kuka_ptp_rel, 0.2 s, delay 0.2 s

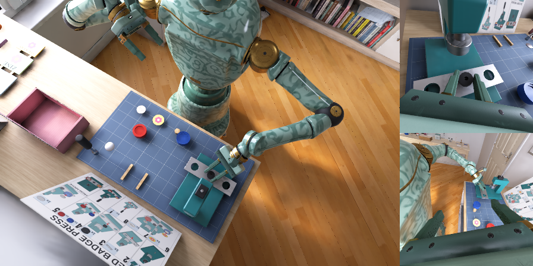R joints 82 51 -20 141 -89 85 -39, 335 -95 1141, 11 87 -48, 93 8 36, 110. L joints 77 81 -73 126 -134 40 21, 549 286 899, 70 -38 -60, -46 -89 1, 32. Torso joints 211. Base. Camera 760 278 1815, -34 -11 -93, -49 87 8

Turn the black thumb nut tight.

R: PTP_REL {A1 0.29, A2 -0.15, A3 -0.13, A4 0.12, A5 -0.12, A6 0.01, A7 0.33}
L: PTP_REL {A1 -0.20, A2 0.76, A3 -0.02, A4 -1.22, A5 2.16, A6 -2.13, A7 -1.14}
